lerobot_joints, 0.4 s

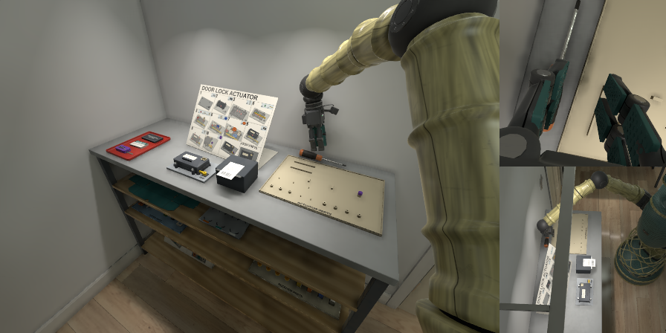R joints 135 14 1 72 -25 -76 128, 841 -430 91, -24 -20 -95, -79 61 7, 42. Torso joints 482. Base. Camera 138 -17 489, 82 -14 -55, -17 -98 0
{"j1.pos": 134.9, "j2.pos": 14.0, "j3.pos": 1.1, "j4.pos": 72.0, "j5.pos": -24.7, "j6.pos": -76.2, "j7.pos": 128.0, "grip.pos": 38, "t1.pos": 481.5, "forward.pos": 0.0, "left.pos": 0.0, "turn_left.pos": 0.0}

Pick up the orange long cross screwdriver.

{"j1.pos": 129.6, "j2.pos": 10.2, "j3.pos": -0.1, "j4.pos": 66.3, "j5.pos": -25.8, "j6.pos": -77.1, "j7.pos": 131.1, "grip.pos": 38, "t1.pos": 481.8, "forward.pos": 0.0, "left.pos": 0.0, "turn_left.pos": 0.0}
